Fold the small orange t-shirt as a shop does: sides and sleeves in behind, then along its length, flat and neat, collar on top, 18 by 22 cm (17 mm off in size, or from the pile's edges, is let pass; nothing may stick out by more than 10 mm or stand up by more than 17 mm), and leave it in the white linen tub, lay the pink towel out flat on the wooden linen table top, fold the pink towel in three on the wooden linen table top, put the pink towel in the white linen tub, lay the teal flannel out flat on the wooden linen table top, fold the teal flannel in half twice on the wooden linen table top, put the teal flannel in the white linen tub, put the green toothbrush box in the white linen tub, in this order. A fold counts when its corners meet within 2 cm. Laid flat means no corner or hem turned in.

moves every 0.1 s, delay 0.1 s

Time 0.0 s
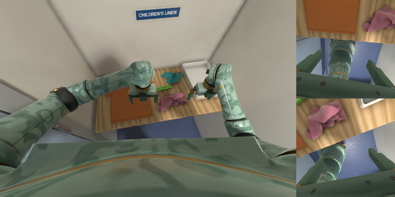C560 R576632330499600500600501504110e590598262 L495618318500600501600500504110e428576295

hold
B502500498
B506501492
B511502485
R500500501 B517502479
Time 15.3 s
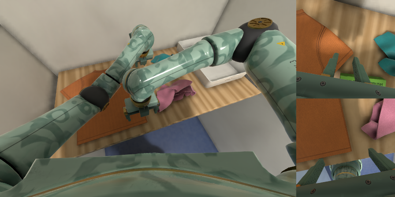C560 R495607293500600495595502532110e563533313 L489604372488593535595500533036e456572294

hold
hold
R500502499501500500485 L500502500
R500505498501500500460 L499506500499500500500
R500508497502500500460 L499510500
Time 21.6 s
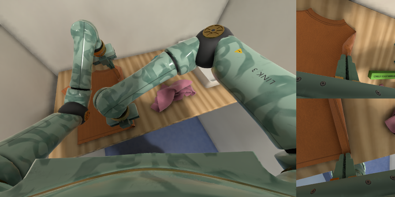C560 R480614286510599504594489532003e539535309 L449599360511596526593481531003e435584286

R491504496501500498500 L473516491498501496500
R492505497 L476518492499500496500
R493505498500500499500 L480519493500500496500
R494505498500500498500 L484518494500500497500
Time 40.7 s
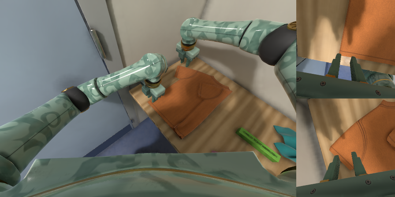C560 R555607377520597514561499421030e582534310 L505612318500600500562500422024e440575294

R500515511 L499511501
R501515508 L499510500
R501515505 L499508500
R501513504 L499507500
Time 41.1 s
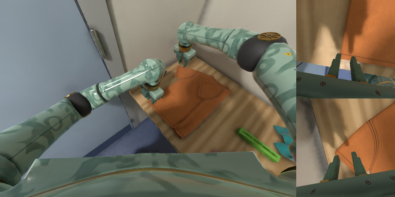C560 R555614382519597514561500421030e574540311 L505617319500600499561500421024e440578291

R500510502 L499506500
R500508501 L499505500
hold
R500501500
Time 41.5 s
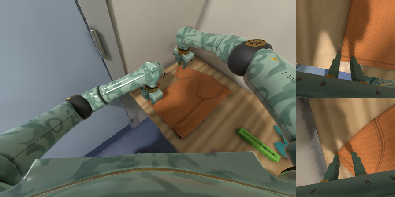C560 R555619383519597515561500421030e570544311 L504620319500600500561500421024e440580290

hold
hold
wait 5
R499502499 L500501499
R497504499 L500504499
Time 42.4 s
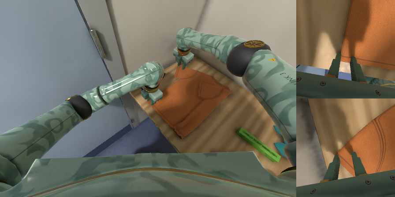C560 R555620383519597515561500421030e570544311 L504621319500600500561500421024e440580290

R496505499 L499505499
R497505499 L500504499
L500503500
hold
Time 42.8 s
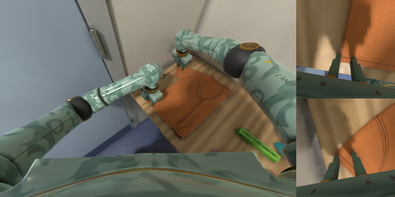C560 R554622383519597515561500421030e568546311 L504622319500600500561500421024e440581289

L500502499501500500500
hold
hold
R500501500
R500503500
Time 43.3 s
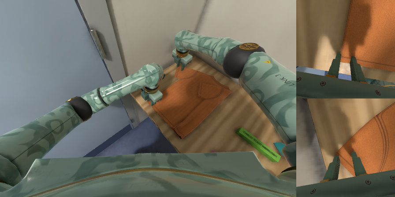C560 R554622383519597515561500421030e568546311 L504622319500600500561500421024e440581289

hold
hold
R501502498500500500493 L500502499500500500496
R502501497500500500490 L501501498500500500490
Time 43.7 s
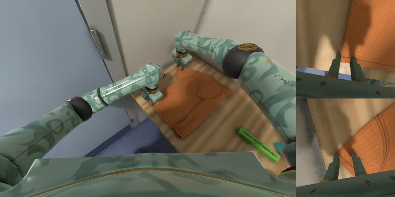C560 R554623383519597515561500421030e568546311 L504622319500600500561500421024e440581289

R502501497 L501501498
R502502497500500500490 L501501498500500500497
R502502496 L501501497
R503501496499500500490 L502501497500500500497
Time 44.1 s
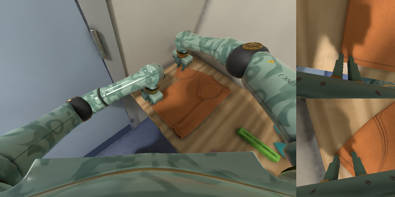C560 R554623382519597515561501421023e571546311 L505622318500600500561500421012e440581289

R503502496499500500490 L502501497
R503502496500500500492 L502501498500500500495
R502501497500500499495 L502501498
R502502497 L502501498
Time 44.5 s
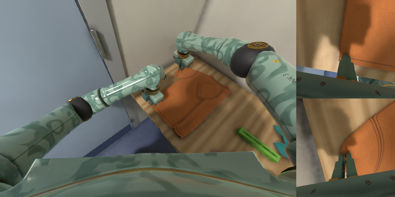C560 R555623381519597515561501421006e574545310 L505622317500600500561500421000e440581289

R501502498 L501501498
hold
hold
hold
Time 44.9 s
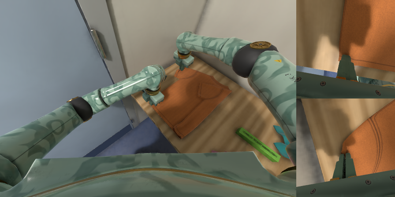C560 R556623381519597515561500421003e574545310 L506622317500600500561500421000e440581289

L500498499
L500495499500500500520e501500500
L500495500498500499500
L500496500497500498526
L500499501497500498500
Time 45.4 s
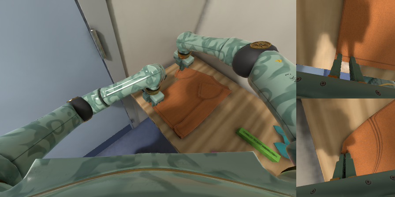C560 R556622381519597515561500421003e574545310 L506621317501600499561499421020e440581289

L500501501497500497500
L500503500497500498500
L500504500
L500504500
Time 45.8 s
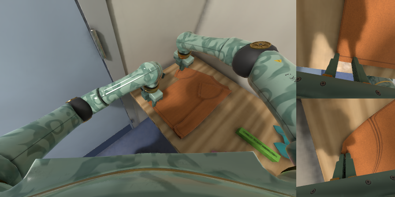C560 R556623380519597515561500421003e574545310 L506621317504600495561493421032e440581288

L500504499
hold
hold
hold
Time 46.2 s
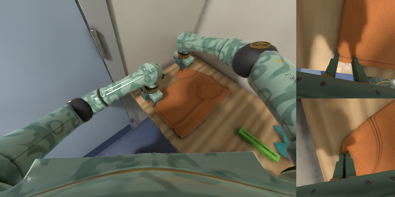C560 R556623381519597515561500421003e574545310 L506622317504600495561493421032e440582288

L500503500503500502500
L500503500505500503500
hold
hold
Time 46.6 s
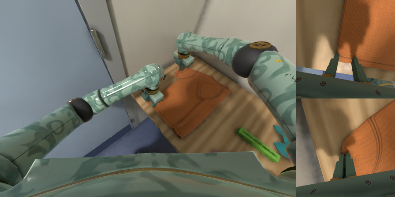C560 R556623381519597515561500421003e574545310 L506622317501600499561498421032e440582288

hold
L501502499500500501496
L501502498500500501490
L502502497
L501502497500500500497
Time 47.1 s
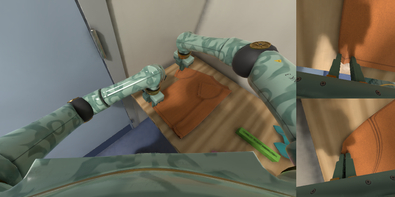C560 R556623381519597515561500421003e574545310 L506622317501600499561499421022e441582288

L502502497
L502502497500500500497
hold
L501502498500500500495
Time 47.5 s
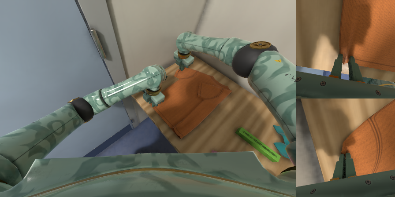C560 R556623381519597515561500421003e574545310 L506622316501600499561499421016e441582288

L502502497
L502502497500500500497
L502502497
L502502497500500500495
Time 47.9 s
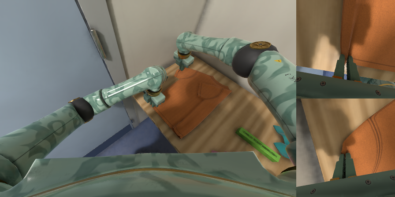C560 R556623381519597515561500421003e574545310 L507622315501600499561499421008e441582288

L502502497
L501502497
L501502498
hold
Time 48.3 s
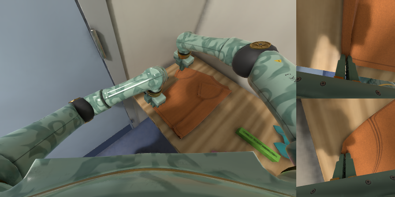C560 R556623380519597515561500421003e574545310 L508622314501600500561499421004e442582288

hold
R501497499500500501500 L500499499
R501492498 L500496498
R502489497501500501500 L500495498501500501500
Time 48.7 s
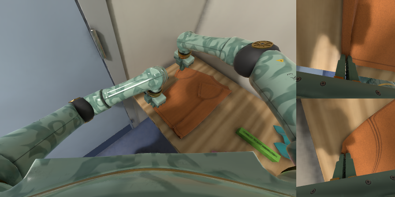C560 R556622380519597515561501421003e575544310 L508622314501600499561499421004e442582288

R502489496501500501500 L500495499
R503489496501500501500e512488499 L501496499502500501500
R503487495501500502500 L501496498502500501500
R505485493502499502500 L501495497502500502500
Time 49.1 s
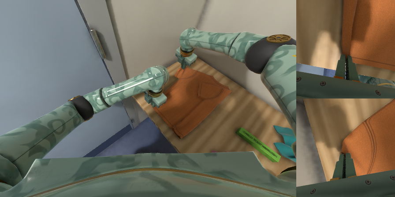C560 R557617379517597517561503421003e580540310 L508620314499600501561502421004e442580289

R506482491502500503500 L502495497503500502500
R508480489502500503500 L503494496503500502500
R510480486502500503500 L503493496503500503500e505496503
R513479483503500504500 L504493495504500503500
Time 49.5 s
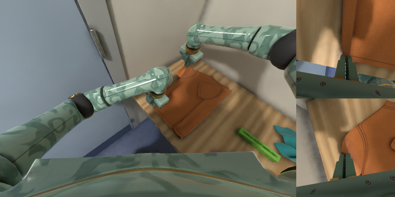C560 R560609375513597520561508421003e591534307 L509617312496600505561506421004e442579291

R515479480503500504500 L505493493504500503500
R518480476503499504500 L506493492504500504500
R519483474503499504500 L506494492504500504500e508486509
R521487472503500505500 L506495492505500504500e508484510
